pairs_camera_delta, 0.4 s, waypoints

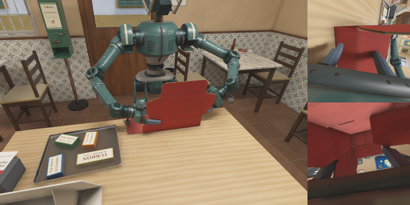R 9 67 899, 94 14 32, -20 -54 82, 110. L 258 26 937, -81 58 3, -54 -74 -40, 75. Base. Camera 1474, 1 -84 -54

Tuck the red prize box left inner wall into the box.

R: position x=+0 y=+5 z=+3 rotation rx=-1.4 ry=+0.0 rz=+0.6 grip=-1 | L: position x=-22 y=+17 z=+6 rotation rx=+1.0 ry=+5.6 rz=-14.8 grip=-9 | base forward=+0 left=+0 turn_left=+0.0
